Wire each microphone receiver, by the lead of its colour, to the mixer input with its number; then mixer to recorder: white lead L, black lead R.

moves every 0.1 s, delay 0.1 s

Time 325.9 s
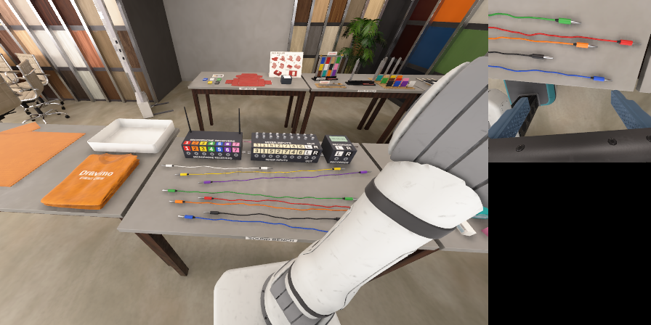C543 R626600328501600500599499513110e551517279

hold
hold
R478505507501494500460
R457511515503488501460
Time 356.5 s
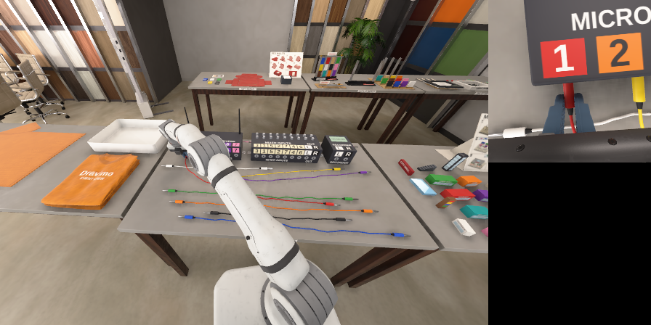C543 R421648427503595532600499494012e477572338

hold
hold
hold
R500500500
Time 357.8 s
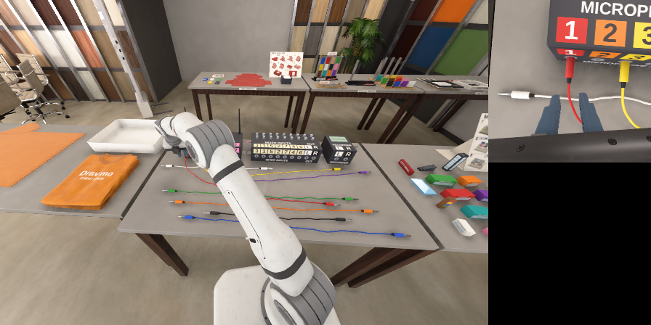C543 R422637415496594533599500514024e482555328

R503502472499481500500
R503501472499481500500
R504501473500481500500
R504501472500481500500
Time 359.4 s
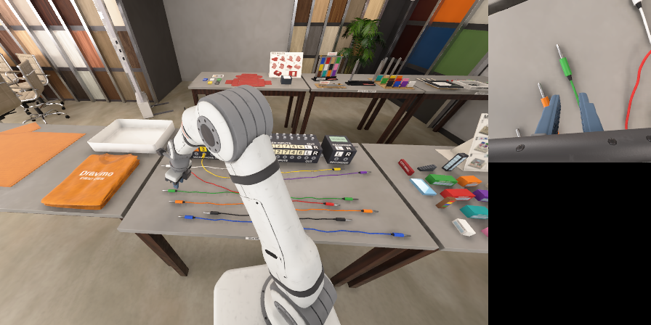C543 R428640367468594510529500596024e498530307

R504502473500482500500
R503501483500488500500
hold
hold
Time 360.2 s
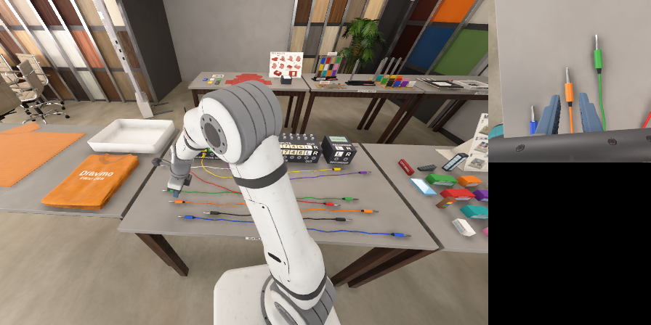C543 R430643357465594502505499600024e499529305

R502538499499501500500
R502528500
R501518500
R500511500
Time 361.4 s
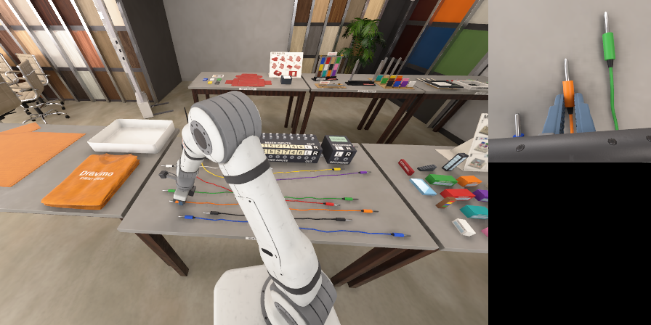C543 R431657357466594502506500600013e494534310

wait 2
R500482501499501500500
R500465504499504500500
R500466512500511500500
R500482519500516500500
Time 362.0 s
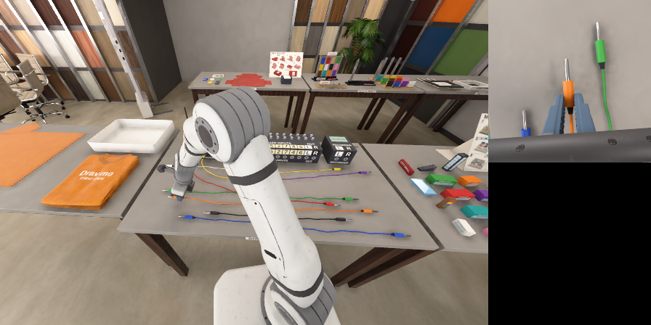C543 R431648358466594503511500599013e496531308

R499493524500519499500
R499495524501520499500
R500496522501520500500
R500497522500520500500
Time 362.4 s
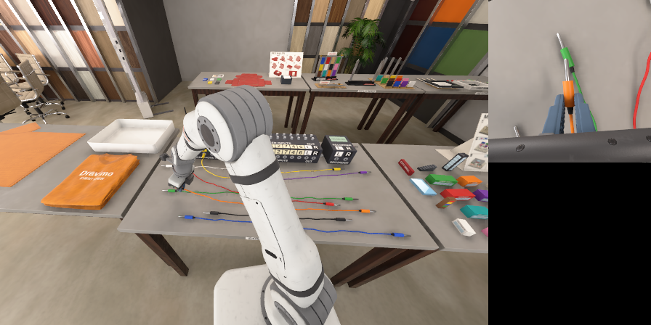C543 R430644368469594513537500593013e497531308

R500497523500520500500
R500497523500520500500
R500497522500519500500
R501497522500520500500
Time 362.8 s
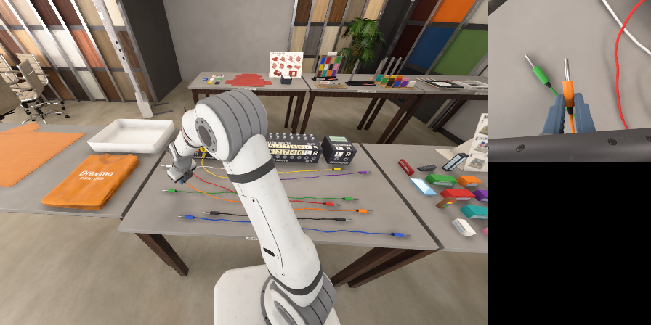C543 R431643377473594521563500578013e496532310

R501497522501520499500
R501497522501520499500
R500497522500520500500
R501497522500520500500
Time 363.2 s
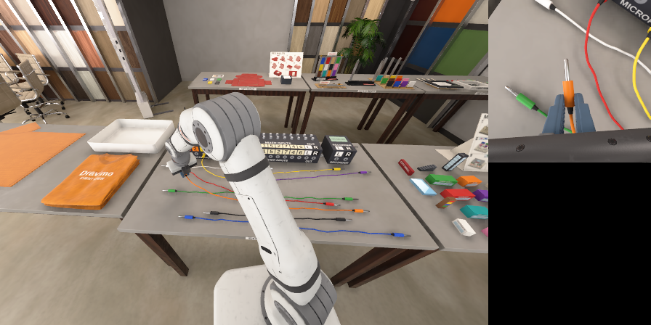C543 R431642386481594528582500557013e494535313

R501497522500520500500
R501496522500519500500
R501497522500519500500
R501497521500520500500
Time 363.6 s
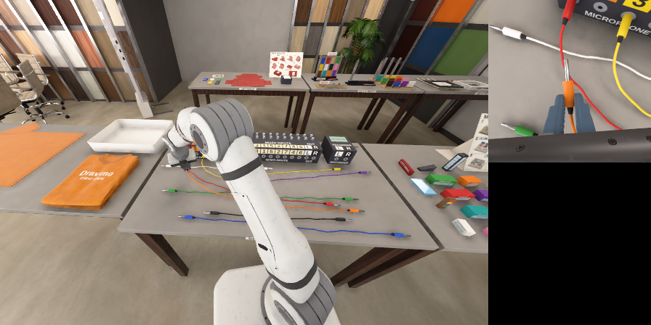C543 R431640396490594531595500531013e491539317

R501497521501520500500
R501498521501519500500
R501505523500516500500
R501513525500513500500
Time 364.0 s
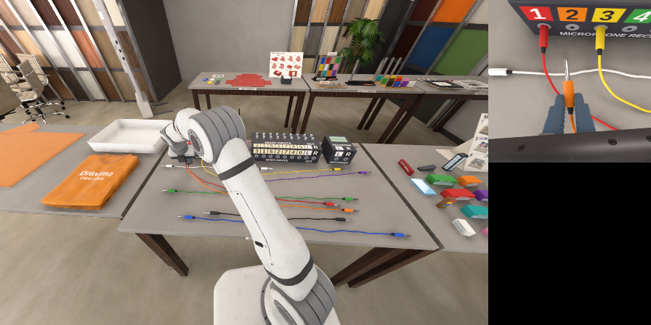C543 R432640405499594533600500503013e487544322

R501520524500507500500
R502521519500503500500
R501513511
hold
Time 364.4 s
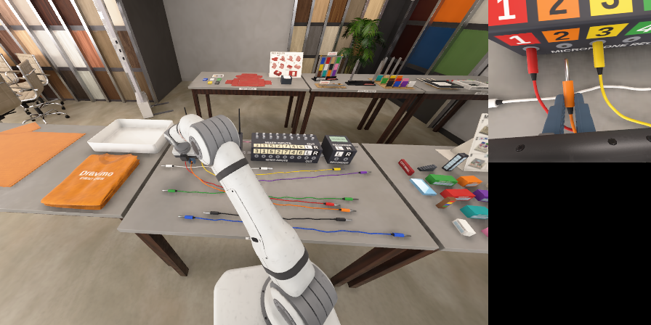C543 R432648414502594533600500494013e484553329

R500499499
hold
R500500500
R500500501
R500500504
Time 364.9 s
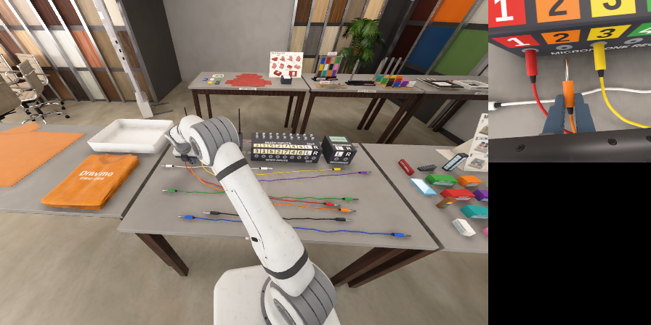C543 R432648414502594533600500494013e484554330

R500501508499500500500
R500501510
R501501510
R501499511
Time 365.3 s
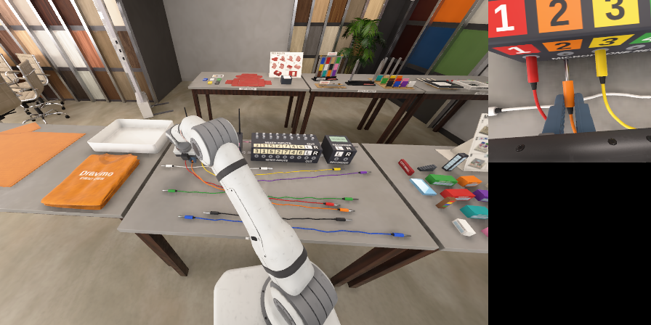C543 R432648417502595532600500494013e483556332

R501499513
R501500515
R501500515
R501500516
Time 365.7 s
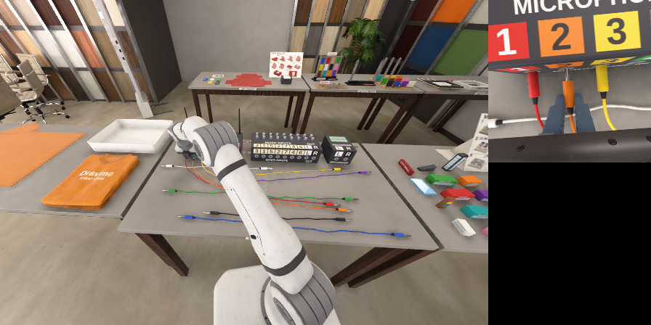C543 R432648422502595532600500494013e483560335

R501500518
R501500518
R501500514
R501500512
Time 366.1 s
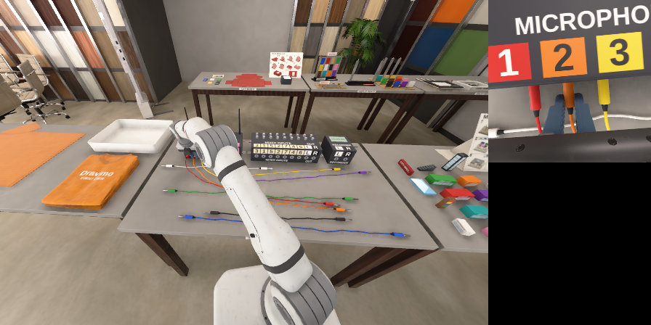C543 R432648427503595530600499494013e483564339

hold
hold
R501500505
R500500499
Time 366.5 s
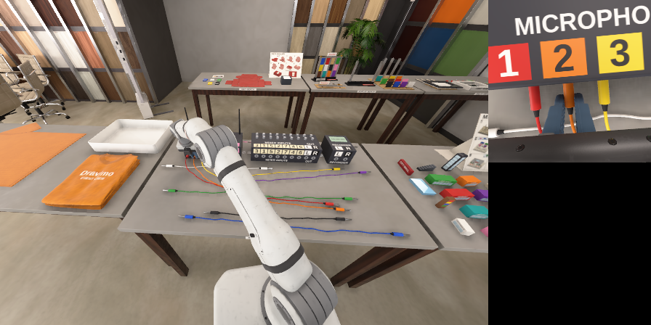C543 R432648427503595530600499494013e483565339

R500500497
R500499497501500500511
hold
hold
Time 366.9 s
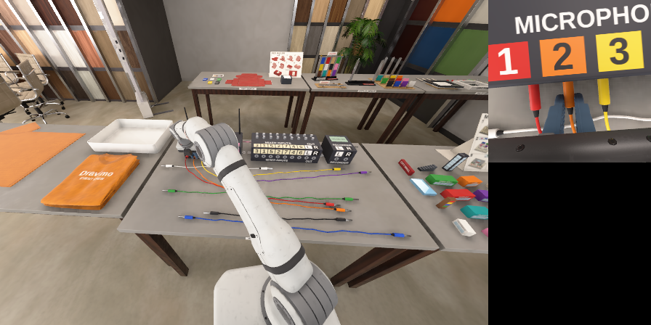C543 R433648425502595532600500494013e483562336

hold
hold
hold
hold
R499482494500499500500
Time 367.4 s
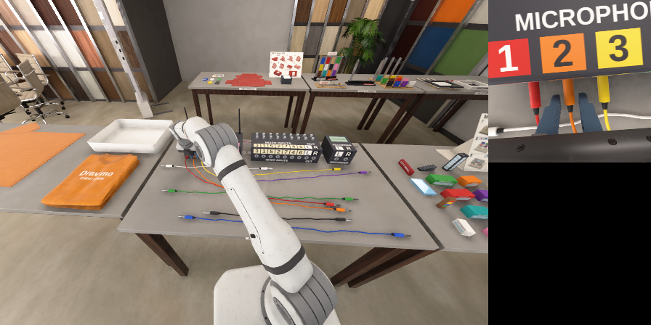C543 R433648425502595532600500494024e483562336

R498466488500497500500
R496468481500491500500
R494485479500484500500
R492497479500481500500
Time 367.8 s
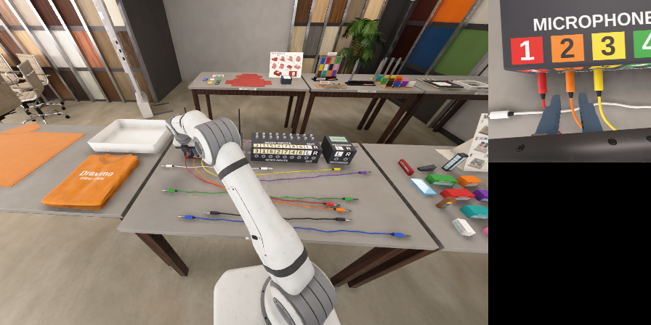C543 R432638421500595532600500500024e485555332

R493499479500480500500
R493500479500480500500
R493501479500481501500
R493501479500481501500
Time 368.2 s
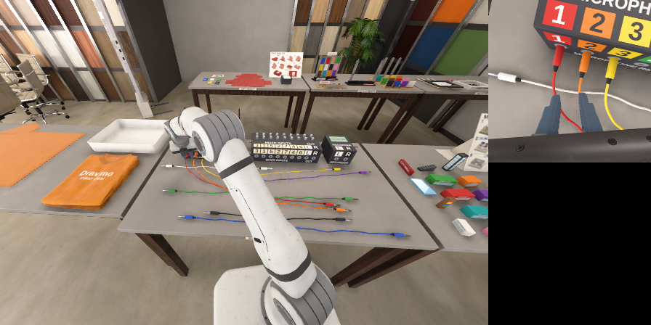C543 R429638412491595531596500529024e487548326

R493501479500481500500
R493501479500480500500
R493502479500480500500
R493501479500481500500
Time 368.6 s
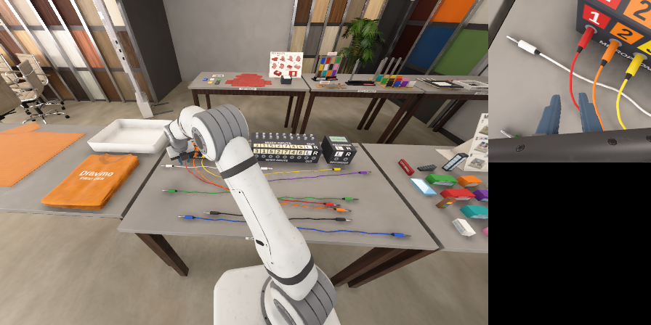C543 R426638403482594528584500554024e489543322

R493501479500481500500
R493501479500481501500
R494501479499480501500
R494501479499480500500
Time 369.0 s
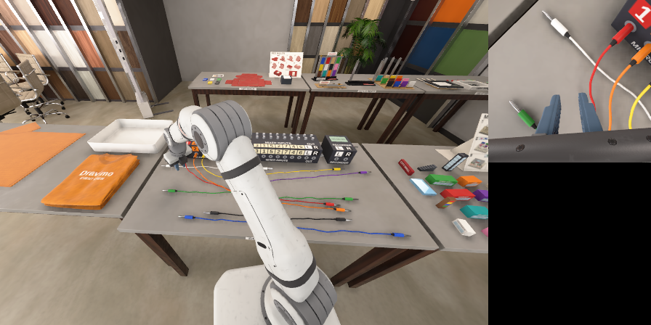C543 R422639393474594521563500578024e491540318

R494501478500481500500
R493501478500481501500
R494501478500480501500
R494502479500480500500
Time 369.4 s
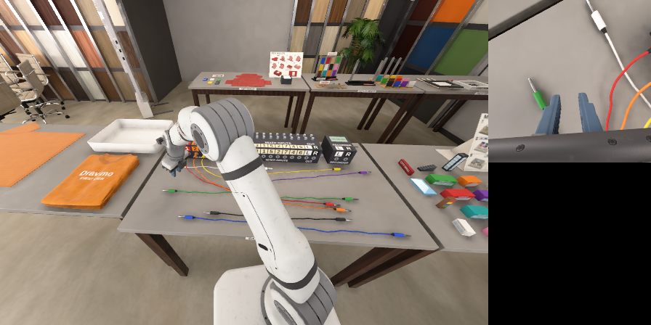C543 R420639385469594514541500591024e491539317

R494501478500481500500
R494501478500481500500
R495501480500482501500
R497501487500488500500
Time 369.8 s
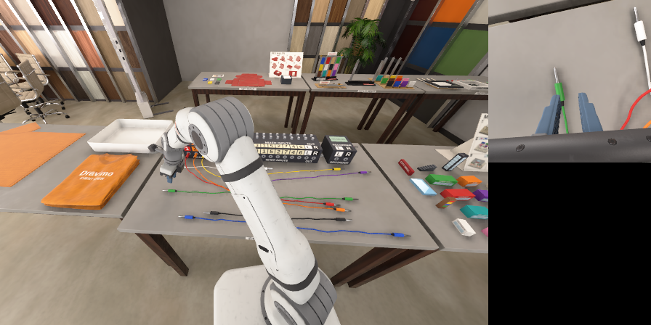C543 R417640376466594505514500599024e491538315

R499500495
hold
R500500500
R500503500
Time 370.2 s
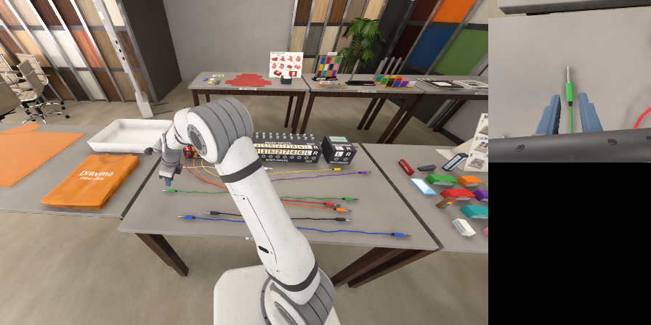C543 R417640372466594501503500600024e491537314

R501518499499501500500
R502534499499502500500
R501537500500502500500
R500529500
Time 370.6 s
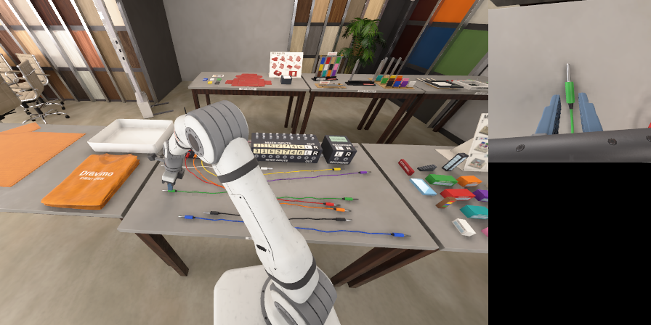C543 R417650372466594501505501600024e489540316

R501518499
R501511500
R500505500
hold
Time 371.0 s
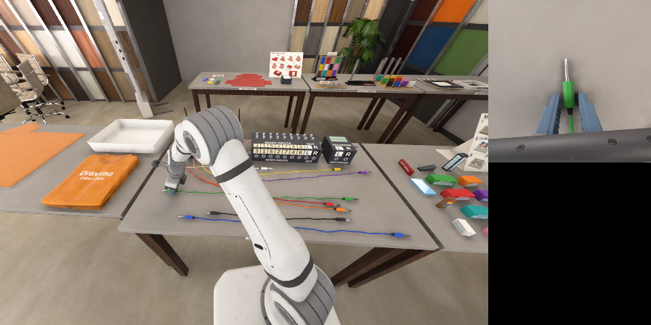C543 R417657372466594502505500600023e486543319

hold
R500502500500500500477
hold
hold
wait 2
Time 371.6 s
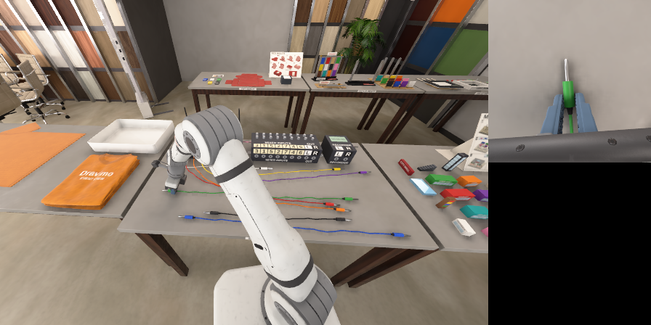C543 R417657372466594502505500600014e486543319

hold
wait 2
R501483501499502500500
R503466503499505500500
R508466508500511500500
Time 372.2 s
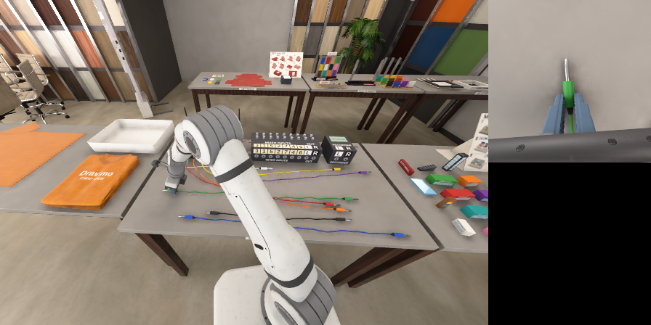C543 R417655372466594502506500600012e487542318

R513481513500516500500
R515493516500519500500
R516496516500520500500
R516496515501520499500
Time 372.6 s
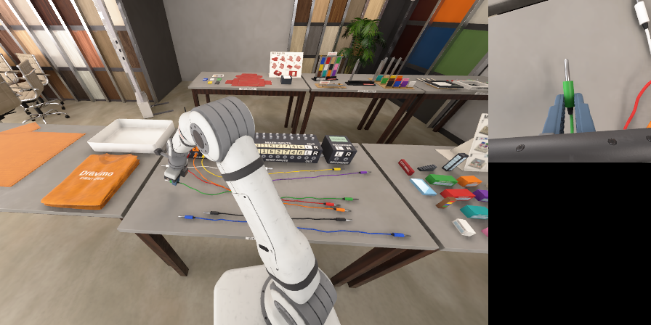C543 R422645377467594509527501596012e492537315

R516497515501519499500
R516497515500519500500
R516497516500520500500
R516497516500520499500
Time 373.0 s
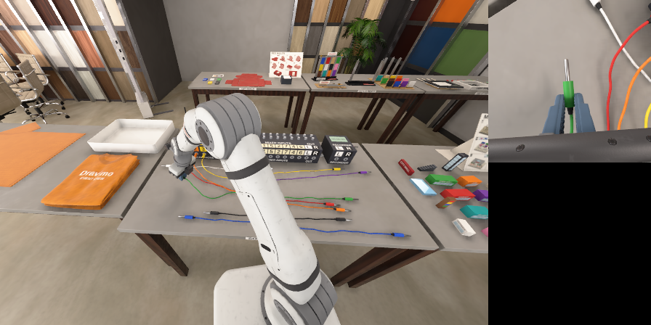C543 R429644383471594518553500585012e494536315

R516497515500519499500
R517496514500519500500
R517496515500520500500
R517497515500520500500
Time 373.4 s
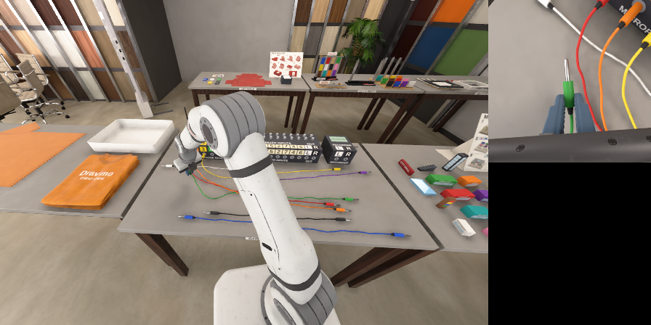C543 R436643390478594525575500566012e496535315

R517497515500520499500
R517497514500520499500
R516497514501520500500
R517497514501520500500
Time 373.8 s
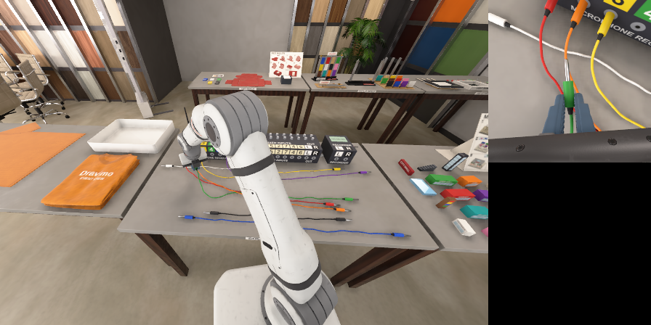C543 R444641397487594531592500538012e498536317

R517496514500519500500
R517497514500519500500
R516499515500519500500
R515505518500517500500
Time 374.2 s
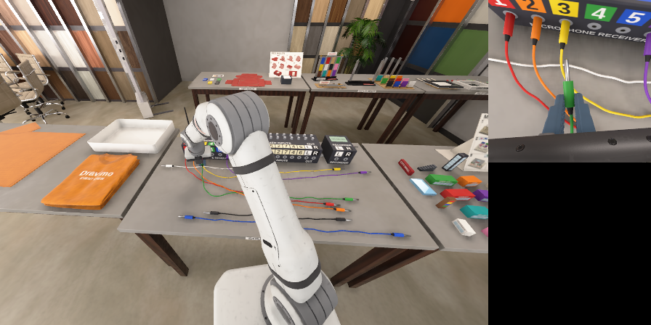C543 R450640402495594533599500514012e498536319

R512512521500513500500
R508519521500508499500
R503521518
R501514511
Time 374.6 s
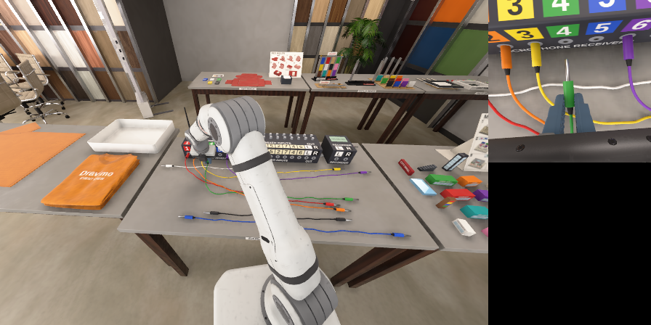C543 R455645410502594533600500494012e497541325

hold
hold
hold
hold
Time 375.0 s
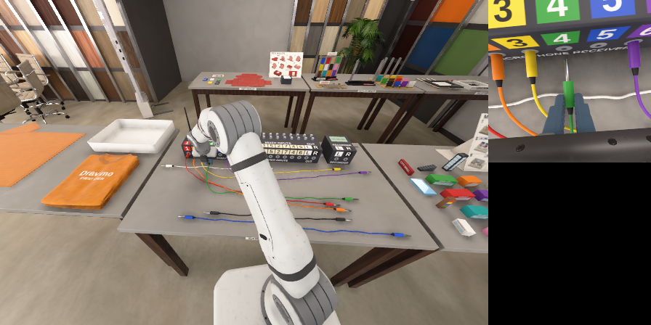C543 R455648413502594534600500494012e496544328

R499500503499500501500
R499500507
R500500510499499501500
R500500510
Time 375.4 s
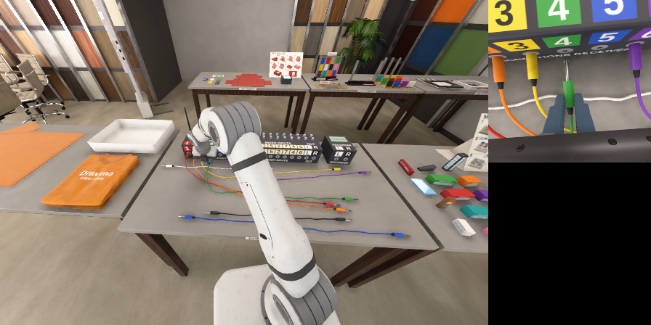C543 R455648415502595533600500494012e496545329

R501500511500500500500
R501500513
R501500514
R501500515
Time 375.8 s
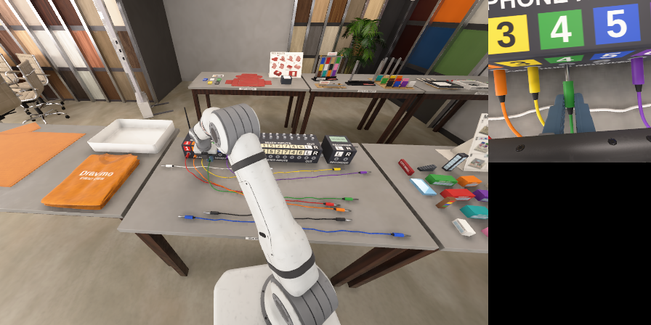C543 R455648420501595532600501494012e496548332

R501500515
R501500516
R501500515
R501500512
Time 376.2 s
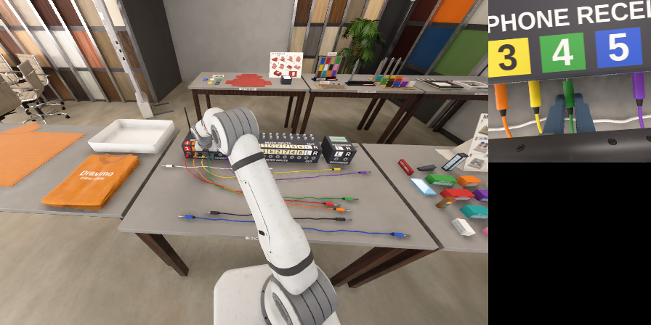C543 R456648425501595531600500494013e496551335

hold
hold
R500499505
R500499499
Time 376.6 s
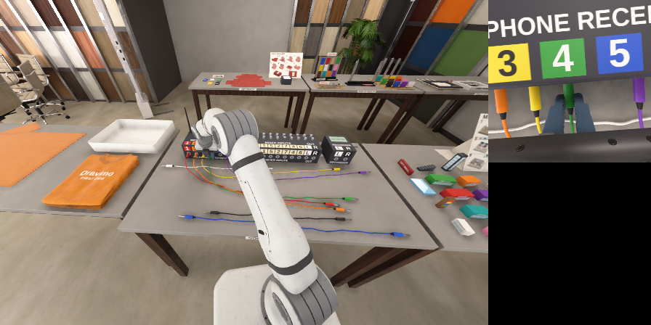C543 R456648425502595530600500494012e495552336

R500499498
R500499498501500500512
hold
hold
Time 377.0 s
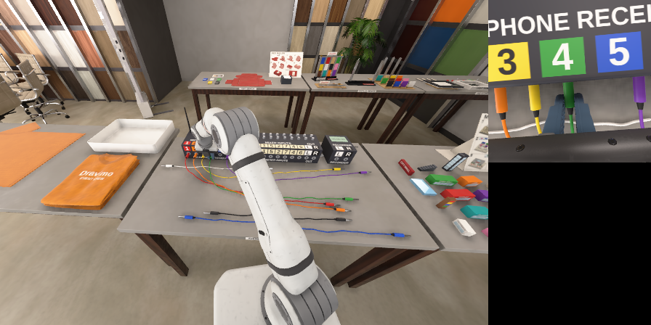C543 R456648424501595532600501494012e496550334

hold
R500500499
hold
hold
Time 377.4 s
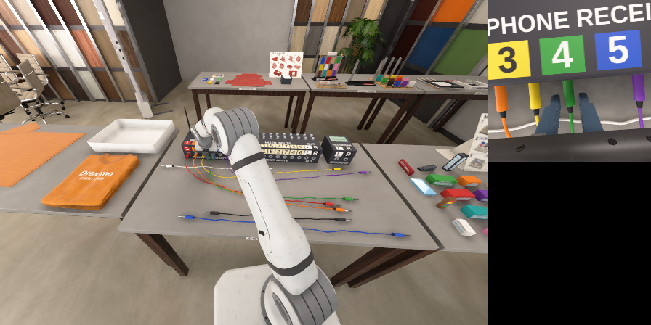C543 R456648424501595532600501494024e496550334

hold
R499483494500499500500
R498468486501497500500
R497469475501491500500
R497483468500485500500
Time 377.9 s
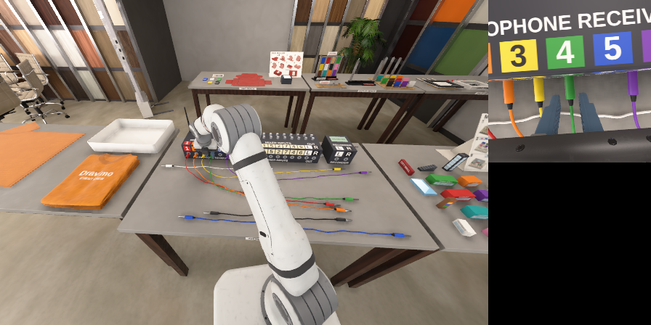C543 R455642421501595533600501496024e497546330

R496494466500482500500
R496498465500482500500
R495501464500482500500
R495502465500481500500
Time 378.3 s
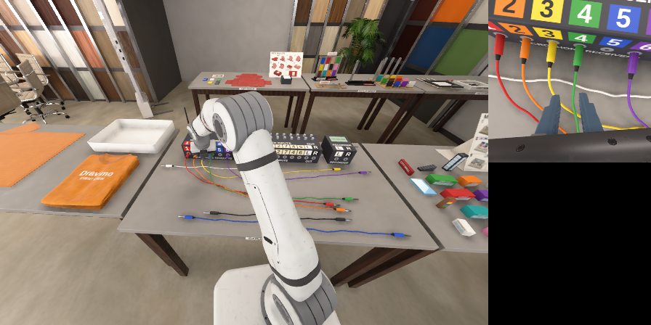C543 R453637405492594532597500523024e501535318

R496501465500481500500
R496501465499482500500
R495501465499482500500
R495501465500481500500
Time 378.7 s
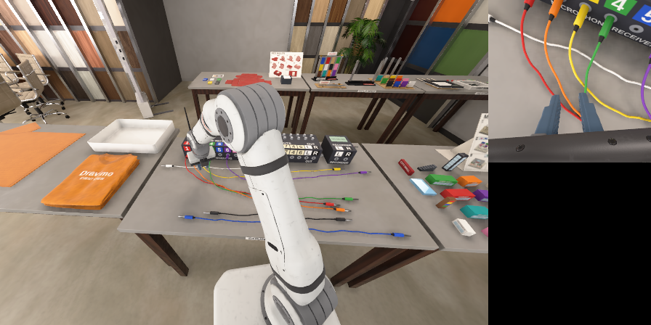C543 R452638392484594530589500546024e504530312

R496501465500481500500
R496501464500481500500
R496501465500481500500
R496501464499482500500
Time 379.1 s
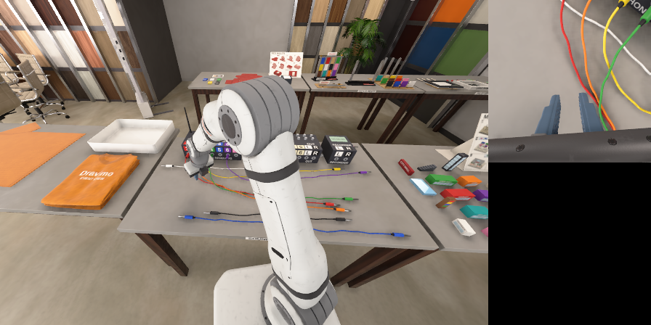C543 R450639377477594525573500569024e506526305

R496501464499482501500
R496501464500481501500
R497501465500481500500
R496501464500481500500
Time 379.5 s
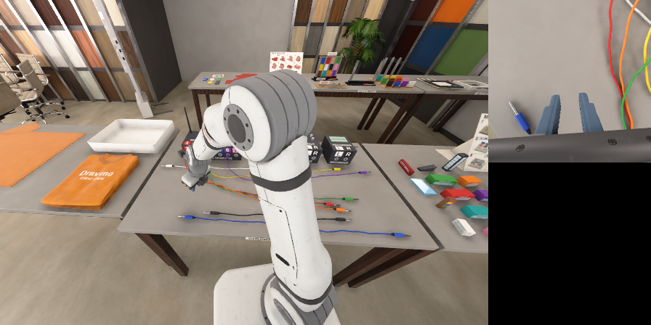C543 R448639362471594518552500586024e509523299

R496502464500481500500
R496501464500481500500
R497501464499481500500
R497501466499483500500
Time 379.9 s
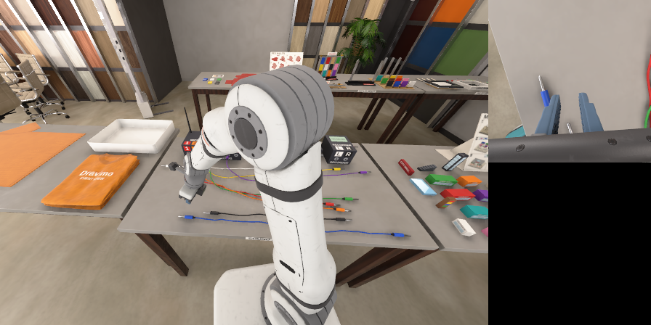C543 R446640347467594510526499596024e511521293

R498501479500489500500
hold
R500500500
hold
